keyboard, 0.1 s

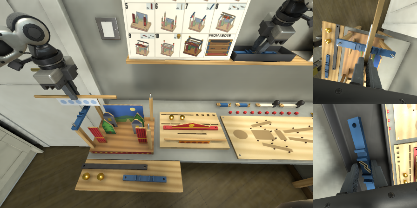R 426 222 521, 1 95 31, -2 31 -95, 27. L -294 296 318, 1 100 0, 1 0 100, 7. Base. Head -7 47. Camera 593, 0 73 68, 100 0 0

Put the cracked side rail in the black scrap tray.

R> r8 s1 L> x7
